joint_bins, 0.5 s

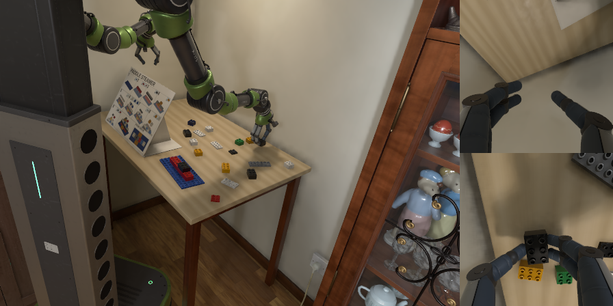R joints 21 26 59 -9 -45 -166, 643 -448 45, 0 0 -100, -86 51 0, 25, tips 0 -21 144, 12 22 146, -12 22 146. L joints -7 48 57 -38 -103 -63, 783 205 280, 37 1 -93, -35 93 -13, 44, tips 0 31 145, 12 -30 147, -12 -30 147. Torso joints 703. Base. Camera -706 -623 698, 85 20 -48, 28 -95 11

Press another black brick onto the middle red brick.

108 65 226 111 85 155 21 128 128 128 128 128 128 128 128 128 128 128 127 128 128 128 90 128 128 128 128 128 128 128 128 128 128 128 128 128
